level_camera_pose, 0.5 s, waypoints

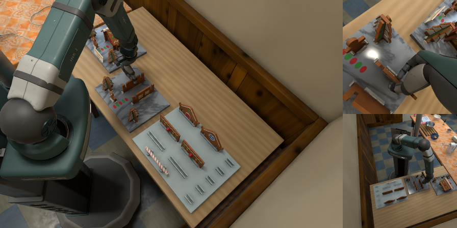R -106 935 651, 40 80 -45, -54 60 59, 2, tips 20 30 125, 20 49 107, 6 44 68. Base. Camera 998, 7 89 45, 100 -8 0
R473734413540580455446560559002t500500500i500500500m500500500 B500500500

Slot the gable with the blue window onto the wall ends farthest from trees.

R473733413540580455446560559022t495478500m500500501
